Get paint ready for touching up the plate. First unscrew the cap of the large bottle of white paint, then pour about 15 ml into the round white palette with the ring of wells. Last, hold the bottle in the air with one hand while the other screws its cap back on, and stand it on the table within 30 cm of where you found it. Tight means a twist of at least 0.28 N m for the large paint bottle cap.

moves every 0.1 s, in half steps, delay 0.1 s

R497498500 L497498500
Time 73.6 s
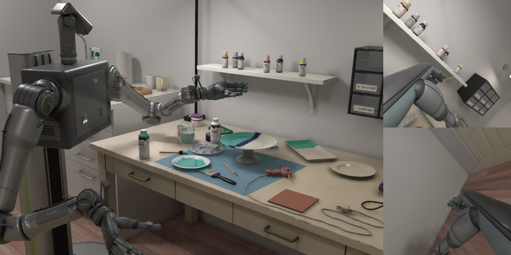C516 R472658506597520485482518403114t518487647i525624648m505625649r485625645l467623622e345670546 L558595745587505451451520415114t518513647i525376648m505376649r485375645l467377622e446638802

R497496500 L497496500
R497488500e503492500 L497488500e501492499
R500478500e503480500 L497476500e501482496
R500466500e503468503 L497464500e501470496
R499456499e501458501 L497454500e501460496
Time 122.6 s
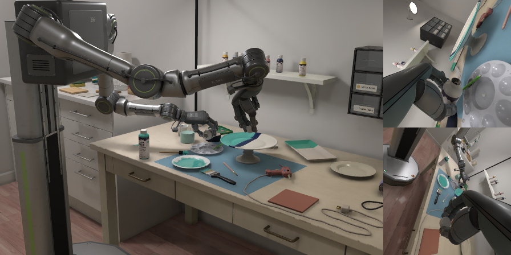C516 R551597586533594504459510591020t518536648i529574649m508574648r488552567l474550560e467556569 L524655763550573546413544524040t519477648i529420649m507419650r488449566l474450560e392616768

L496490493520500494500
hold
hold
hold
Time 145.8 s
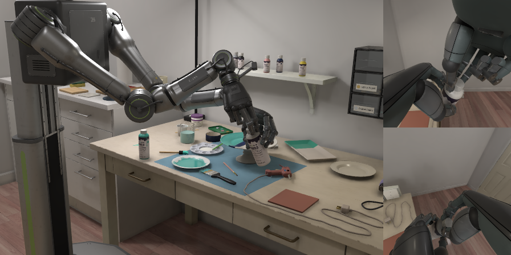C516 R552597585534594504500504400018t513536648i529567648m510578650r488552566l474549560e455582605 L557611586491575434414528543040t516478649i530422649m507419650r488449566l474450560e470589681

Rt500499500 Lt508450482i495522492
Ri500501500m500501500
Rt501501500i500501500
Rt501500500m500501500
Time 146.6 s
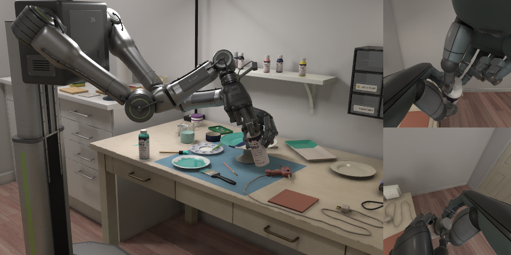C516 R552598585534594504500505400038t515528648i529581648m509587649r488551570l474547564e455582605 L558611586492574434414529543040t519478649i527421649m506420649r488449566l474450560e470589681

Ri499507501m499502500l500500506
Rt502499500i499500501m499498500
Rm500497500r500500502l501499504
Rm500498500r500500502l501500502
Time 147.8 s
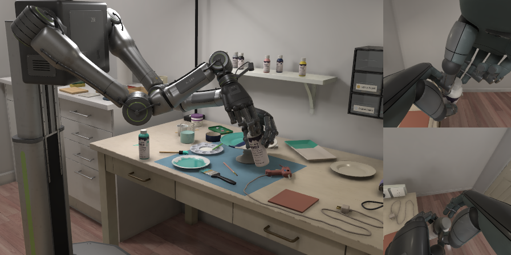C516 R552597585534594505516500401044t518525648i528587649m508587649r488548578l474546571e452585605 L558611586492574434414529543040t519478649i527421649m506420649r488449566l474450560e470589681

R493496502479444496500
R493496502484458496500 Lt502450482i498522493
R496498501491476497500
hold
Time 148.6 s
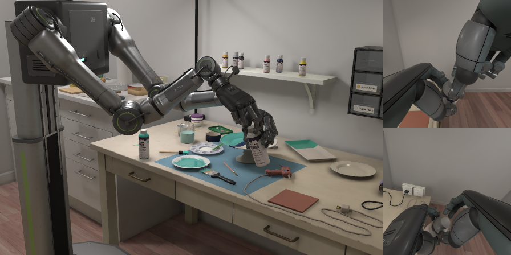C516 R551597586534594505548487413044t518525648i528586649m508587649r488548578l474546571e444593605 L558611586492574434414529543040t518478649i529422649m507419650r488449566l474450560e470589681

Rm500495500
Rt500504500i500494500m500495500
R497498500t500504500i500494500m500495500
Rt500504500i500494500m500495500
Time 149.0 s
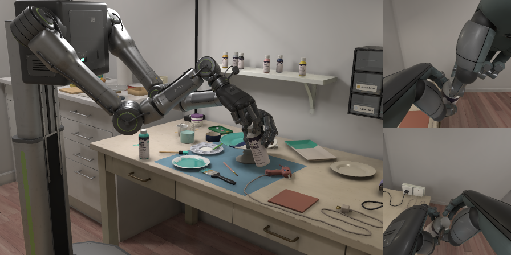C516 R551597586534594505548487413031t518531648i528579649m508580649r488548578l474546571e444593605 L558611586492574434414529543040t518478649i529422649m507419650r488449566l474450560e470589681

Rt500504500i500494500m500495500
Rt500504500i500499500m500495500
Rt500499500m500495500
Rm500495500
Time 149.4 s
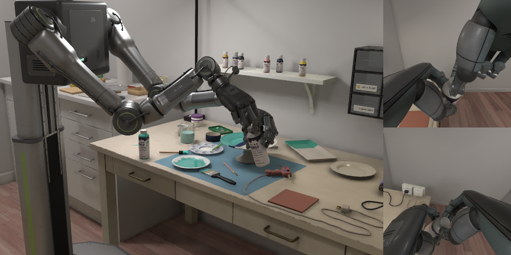C516 R551597585534594505548487413025t518532648i528577650m508574650r488548578l474546571e444593605 L558611586492574434414529543040t517478649i529422649m507419650r488449566l474450560e470589681

Rt500509498i499494498m500497498
Rt502526492i498487496m499491495r500500497l501501497
R496496501t502528491i498486496m499490495
Rt503529490i498485495m499489495r500500496l501501497
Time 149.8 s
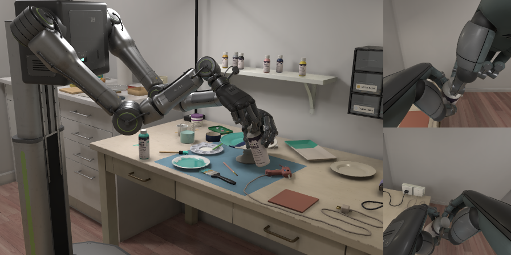C516 R551597585534594505548487413021t517535648i528575649m507573648r488548576l475547569e444593605 L558611586492574434414529543040t517478649i529422650m507419650r488449566l474450560e470589681

Rt504530490i498483495m500488495r500500497l501500497
Rt504530489i497482494m500487494r500500497
Rr500500497l500500497
Rt504531488i497482493r500501497l500500497
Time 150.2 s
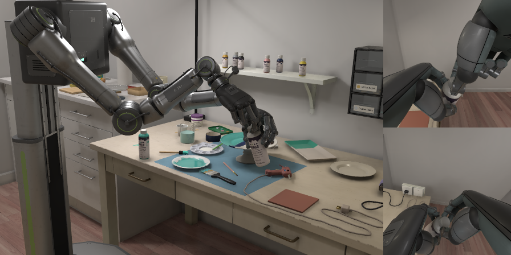C516 R551597585534594505548487413021t518535648i528575650m508572648r488548572l475547565e444593605 L558610586492574434414528543040t517478649i529422650m507419650r488449566l474450560e470589681

Rt504532488i497481493m499486494r500501497 Lt505450482
Rt504533487r500501497l500501497
Ri497480493r500501497
Rt505534486m499485493
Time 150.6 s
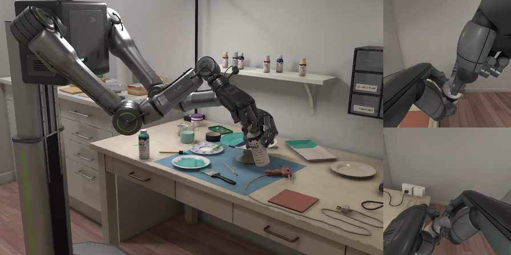C516 R551597585534594505548487413020t517536648i528575649m508572649r489549568l474548562e444593605 L558611586492574434414528543040t518478649i529421650m507419650r488449566l474450560e470589681

Rt505535486r499501498l500501499
Ri496479492r499502499
Rt505536485m499484492r499502499l500501499
hold
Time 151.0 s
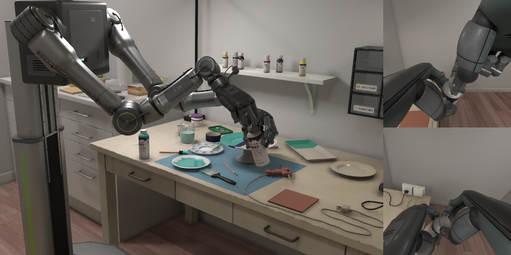C516 R551597585534594505548487413020t518536648i529575649m508572648r488551567l474549561e444593605 L558611586492574434414528543040t518478649i529421650m507419650r488449566l474450560e470589681

Rt506538484i496478492m498483492
Ri496477491
R499498501500502500500t506539483
R497498500506516500500i495477491
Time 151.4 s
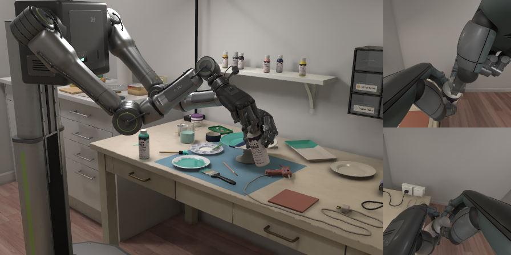C516 R551597585534594504548487413019t517536647i530574649m506572648r488552567l474550560e444593605 L558611586492574434414528543040t518478649i529421650m507419650r488449566l474450560e470589681

R497496503513532501500
R497496503516544501500
R497496503517546503500
R497496503516544504500t511539483m500482491
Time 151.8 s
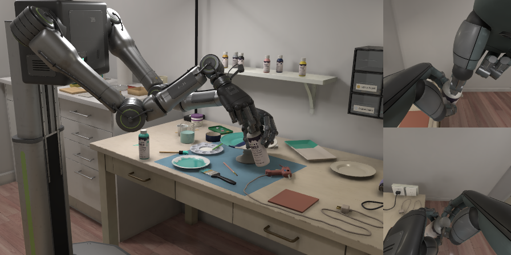C516 R551597586535594505527495404019t513536647i529574649m506573649r488552567l474550560e448589606 L558611586491574434414528543040t517478649i529422650m507419650r488449566l474450560e470589681

R496496501514540503500
R496496501511536503500
R496496501511530503500t516539483 Lt508450482i496522492
R497496500507520501500
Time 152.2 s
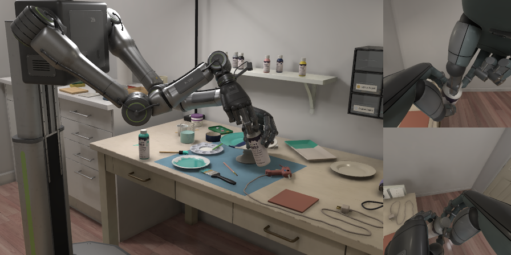C516 R551597586535594504505503400018t510537647i530573649m506573649r488552567l474550560e453584606 L558610586491575434415528544040t516478648i529422650m507419650r488449566l474450560e470589681

R497496500504510501500t518539483i495478491
hold
Rt520540482
hold
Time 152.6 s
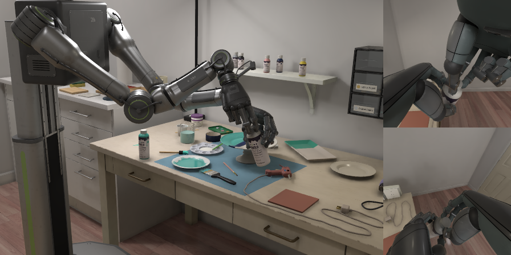C516 R551597586534594504502504400018t511537647i531572649m506573649r488552567l474550560e454583606 L558611586491575434415528544040t516478648i528421650m507419650r488449566l474450560e470589681

Rt515530489i495484494m501485493
Rt505511497i498494498m500495498
Rt499500500i500501500m499500500 Lt509450482m499524490
Rt499500500m499500500
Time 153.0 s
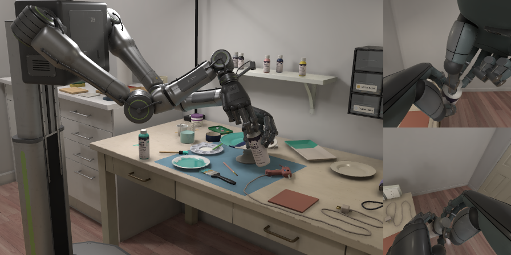C516 R551597586534594504502504400020t509536647i531573649m506574649r488552567l474550560e454583606 L558611586491575434415528543040t517478649i528421650m507419650r488449566l474450560e470589681

Rt501500500i500501500m500500499
Rt501499500i500501500m500501500
Rt502497500i500502500m500502500
Rt504494500i499507500m500507500r500498503l501498502
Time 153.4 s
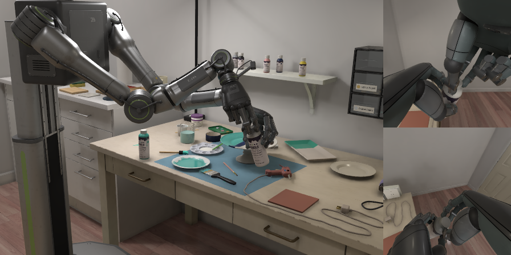C516 R551597586534594504501504400024t510534647i532575649m506576649r488552567l474550560e454583606 L558611586492574434414529543040t520478649i528421650m506420650r488449566l474450560e470590681

Rt505492501i499511500m501510500r500499503l500499504
Rt505492501i497513499m501510500r500498508l501497505
Rt504495501i497506500m501505500r500500505l501499506 Lt503450482i497523492m501521491
Rt503498500i498501500m501502500r500500504
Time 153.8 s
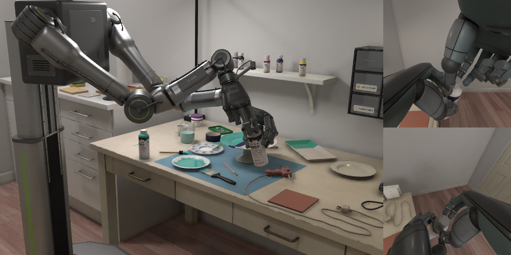C516 R551597586534594504501504400043t515526648i529587649m506586649r488549572l474547565e454583606 L558611586492574434414529543039t522478649i528421650m506421650r488449566l474450560e470589681

Rr500500502l500500503
Rr500500502l500500502 Lt501450482
Rr500500502l500500502
Rr500499502l501500502
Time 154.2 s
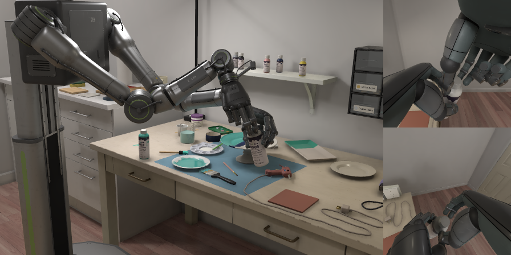C516 R551597586534594505501504400044t517525648i528587649m507587649r488550576l474547569e454583606 L558611586492574434414529543040t520478649i528421650m507420650r488449566l474450560e470589681

hold
Rr500499501
R496494501r500499501
R492480500
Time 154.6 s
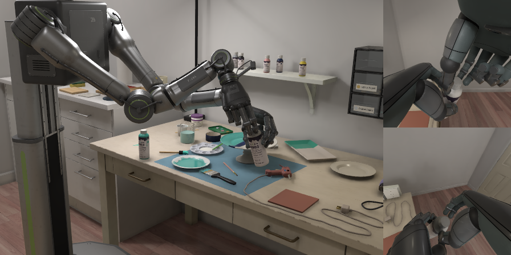C516 R551597586534594504501504400044t517525648i528587649m507587649r488548578l475547571e454583606 L558611586492574434414529543040t520478649i528421650m508420650r488449566l474450560e470589681

R483462497
R470440491499496499500
R457428478496488499500 L496496504
R446438459493478499500 L496496516500498500500t501450482
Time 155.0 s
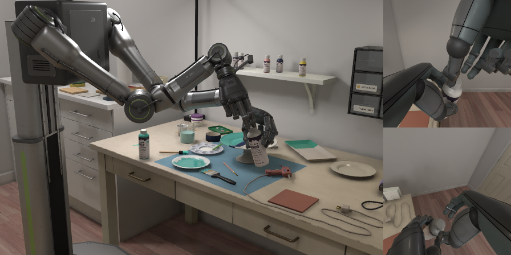C516 R547588584535594505504504400044t517525648i528587649m507587649r488548578l475547571e454583605 L558611586492574434414529543040t520478649i528421650m508420650r488449566l474450560e470589681

R437454439489468500500 L496496530499494501500
R434472428486462500500 L495496559499490501500
R436480425484460499500 L495496589497484503500
R442486433486462497500 L495496620496480504500
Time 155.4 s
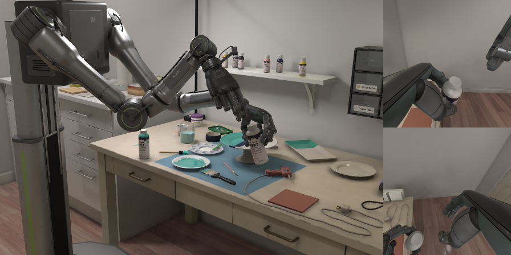C516 R536582572534594505525496403044t517525648i528587649m507587649r488548578l475547571e447591596 L558610595495574433412528538040t518478649i528421650m508419650r488449566l474450560e466595686

R452488446489468497500 L494494639494476506500
R464492462492478500500 L494494650496476507500
R477494475494486500500 L493494651496476507500
L496496651496476507500
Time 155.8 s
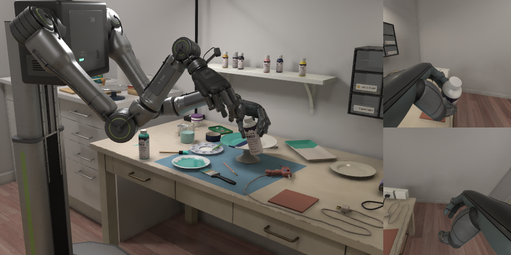C516 R529580564534594505540490409044t517525648i528587649m507587649r488548578l475547571e442596586 L557610620502572430406525523040t518478649i528421650m508419650r488449566l474450560e459606701

L496496651496474507500
R497498500 L494494650496474507500i498522492m499523490
L494494650496474507500
L494494650496476507500
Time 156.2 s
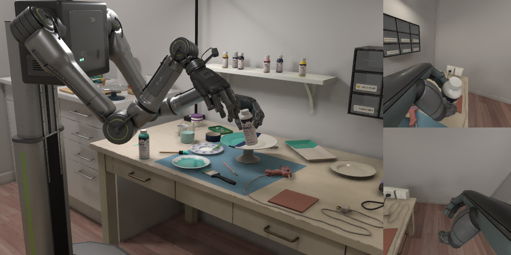C516 R529580564534594505541490409044t517525648i528587649m507587649r488548578l475547571e441596584 L557609647511570430403522507039t517478649i530422649m508419650r488449566l474450560e453612719

L494494650496476507500
L494494650494474506500t505450482i496520493
L493494649494474506500
L494494647496474507500
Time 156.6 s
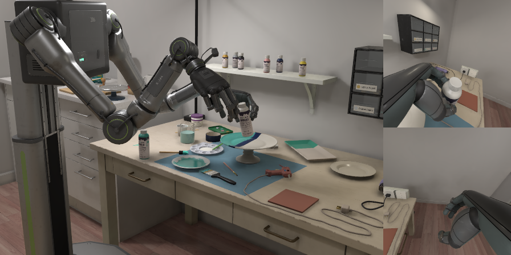C516 R529580564534594505541490409044t517525648i528587649m507587649r488548578l475547571e441596584 L557608674519569430402518491039t517478649i530422649m508419650r488449566l474450560e449613741

L494494647496474507500
L494494647497474506500
L494496647497474506500t507450482i496521493m498524490
L494496647497474506500
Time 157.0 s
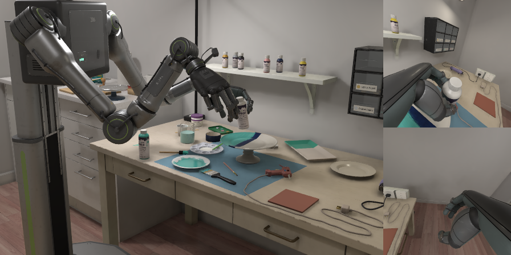C516 R529580564534594505541490409044t517525648i528587649m507587649r488548578l475547571e441596584 L556608700527568432404513475039t517478649i530422649m508419650r488449566l474450560e444608765

L496500646496474507500
L494506644496474507500
L494510644497474506500
L493518643497474506500
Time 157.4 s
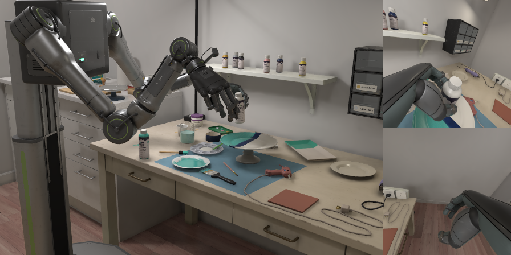C516 R529580564534594505541490409044t517525648i528587649m507587649r488548578l475547571e441596584 L556609727535567435409508460040t518478649i530421649m506419650r488449566l474450560e437598786

L493528640497474506500
L494546633496476504500
L494564625496478504500t504450482i496523492m500524490
L495590601497482503500
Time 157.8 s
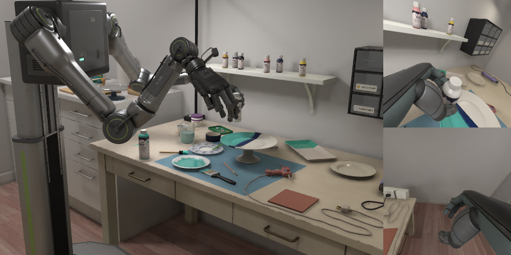C516 R529580564534594505541490409044t517525648i528587649m507587649r488548578l475547571e441596584 L556617751542567438415504447040t518478649i530422649m507419650r488449566l474450560e430590799

L496612574500486503500
L496630541
L496634516
L496614501500498500500
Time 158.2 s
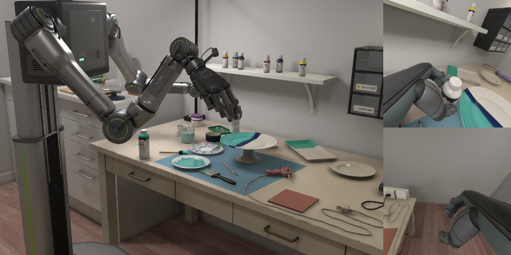C516 R529580564534594505541490409044t517525648i528587649m507587649r488548578l475547571e441596584 L556639762544567440418503442040t518478649i530422649m507419650r488449566l474450560e426596793

L496584496
L497552497
L497532497
L497520497
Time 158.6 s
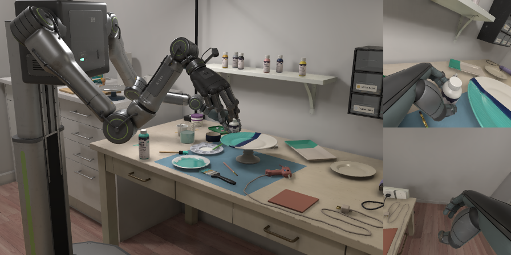C516 R529580564534594505541490409044t517525648i528587649m507587649r488548578l475547571e441596584 L556651761544567440419502442040t518478649i530422649m507419650r488449566l474450560e426601787

L497514497
L497508497
L499504499
hold
